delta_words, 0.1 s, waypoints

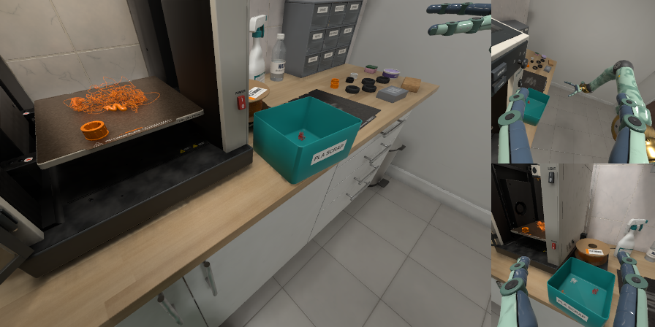R 246 31 323, -86 11 49, 48 -14 87, 83, tips 0 -50 96, 0 49 97. L -85 -252 187, 82 20 53, 56 -39 -73, 83, tips 0 50 96, 0 -49 97. Camera 344, 0 65 76, 100 0 0

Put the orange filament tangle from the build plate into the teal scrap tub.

R left 88 down 82 near 13 tipnear 18 ccw 7 tipright 2 L right 0 tipaway 0
